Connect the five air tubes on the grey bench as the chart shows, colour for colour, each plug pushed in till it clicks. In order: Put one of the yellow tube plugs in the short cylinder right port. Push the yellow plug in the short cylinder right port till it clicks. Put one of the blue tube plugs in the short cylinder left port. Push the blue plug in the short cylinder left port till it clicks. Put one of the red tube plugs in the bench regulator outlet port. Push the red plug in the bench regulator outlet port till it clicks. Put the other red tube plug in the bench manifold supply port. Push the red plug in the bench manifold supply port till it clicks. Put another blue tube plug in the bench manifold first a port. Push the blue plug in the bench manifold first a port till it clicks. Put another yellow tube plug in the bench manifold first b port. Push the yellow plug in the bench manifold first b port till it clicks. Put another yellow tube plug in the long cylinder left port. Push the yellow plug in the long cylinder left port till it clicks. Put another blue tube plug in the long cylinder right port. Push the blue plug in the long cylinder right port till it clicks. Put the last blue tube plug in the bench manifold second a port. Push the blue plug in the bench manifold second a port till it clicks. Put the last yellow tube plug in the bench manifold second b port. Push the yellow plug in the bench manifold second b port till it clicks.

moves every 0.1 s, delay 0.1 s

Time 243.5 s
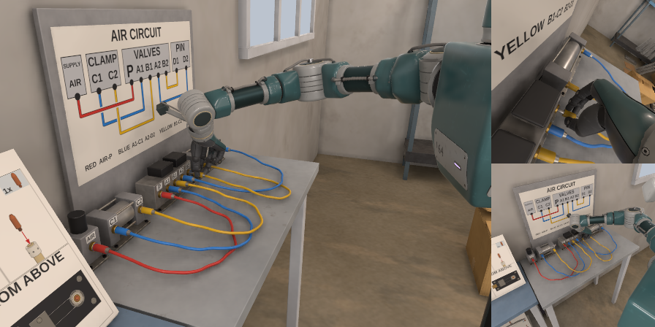C522 R464598489480598497535510593009t514534624i523556625m506558624r490543556l478542551e542537500

hold
hold
hold
R499499499
R497499500
R497498500
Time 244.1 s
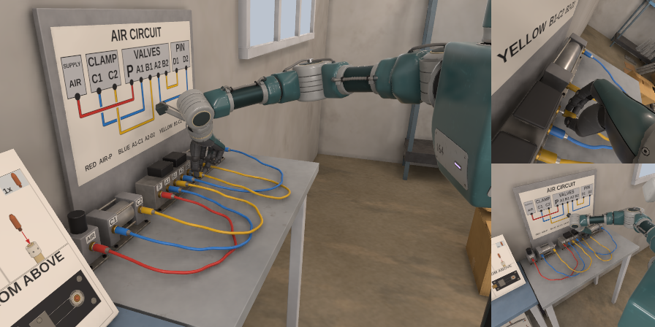C522 R464598490480598497535510593009t514534624i523557625m506558624r490543556l478542551e541537499

R497498500t503516495i499489496m500495498
R497499500t501506499i500496499m500498500
Rt500499500i500501500m500501500
Rt501499500i499502500
Rt501499500i499502500m500502500
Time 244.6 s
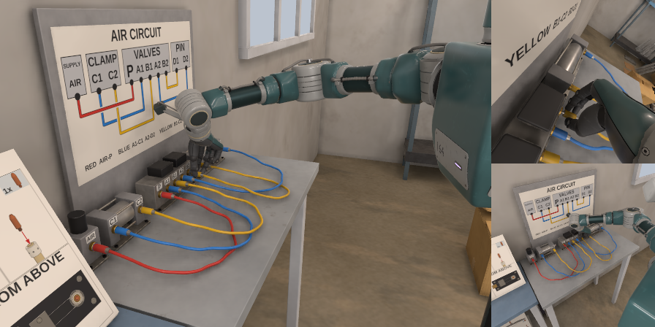C522 R463598490481598497535510593011t513532625i523557625m506559625r490543556l478542551e541537499

Rt501498500i500502500m500503500
Rt501496500i500506500m500505500r500499501l500499501
Rr500498504l500500503
Rt501498500i501504500l501498505
Rt501500500m501501501r500497504l500499503
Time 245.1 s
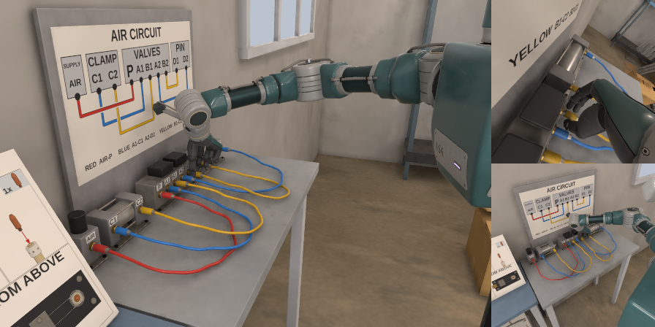C522 R462598490480598497535510593021t514528625i523564625m506564625r490541559l478541553e541537499

R502499498r500499505l501498504
R505500497500503502500
R509500496499507504500r500501503l501499503
R511500495499509505500r500500502
R511500495500509505500l500500501
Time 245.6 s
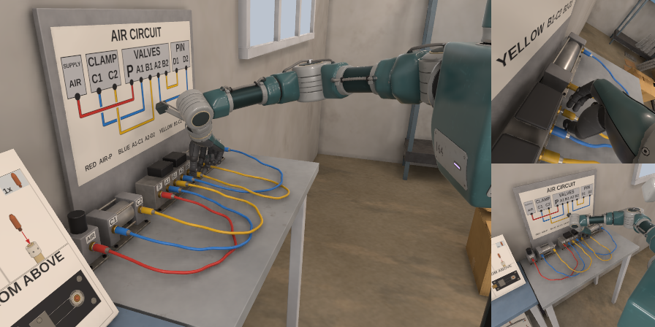C522 R464598489477597497539512591022t515528625i524565625m507565625r490540564l479539558e542538500

R508501495500509506500r500500501
R507502496499510506500
R507502497499511506500e503502502
R506502497500510506500e503501502
R504500497500506504500
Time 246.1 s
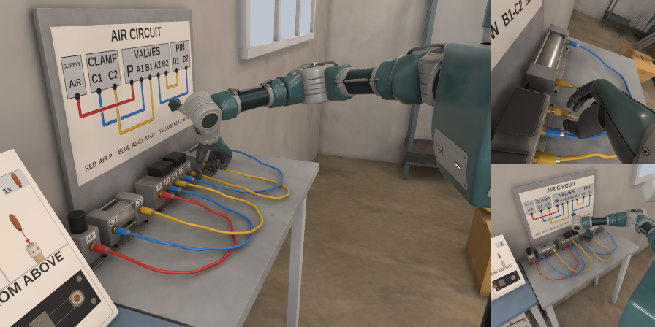C522 R468599488467594501554518583022t515528625i524565625m507565626r490540566l478539559e545540502

hold
hold
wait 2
Rt500504500i500497500m500497500
Rt500506500i500495500m500494500
Rt500506500i500495500
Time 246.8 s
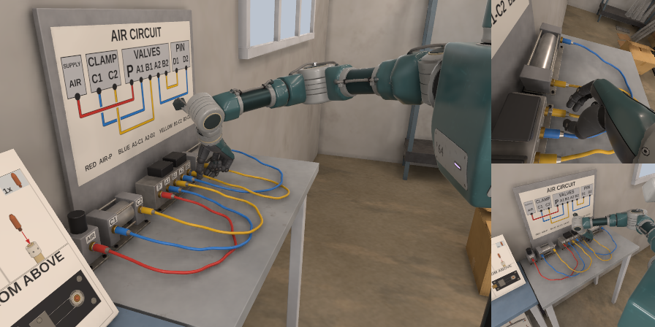C522 R469599488464593503557520580020t515529625i524564625m507564626r490540566l478539559e545540502

Rt500506500i500494500m500494500
Rt500506500i500494500m500494500
Rt500501500i500494500m500494500
Rt500500499i500494500m500493499
R501500499i500499500m500493499
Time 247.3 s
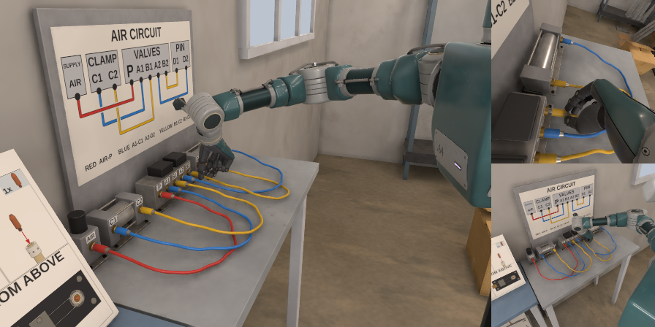C522 R469599488464593503557520580006t515535626i524556626m507556626r490540566l478539559e545540502

R501500499m500493499
Rm499493499
Rt501512497i499493498m499495497r500500499
Rt502521493i497489496m498492494r500500497l501501498
Rt503527490i497487495m499489493
